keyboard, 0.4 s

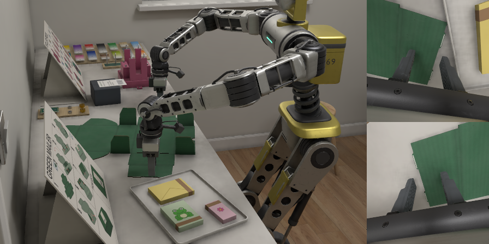R -83 762 1804, 1 100 -9, -1 -9 -100, 44. L -87 762 1303, 0 100 9, -1 9 -100, 44. Base. Camera 792, 1 42 91, 100 -1 0

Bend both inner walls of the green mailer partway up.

R> a1 f14 s8 L> f14 w11
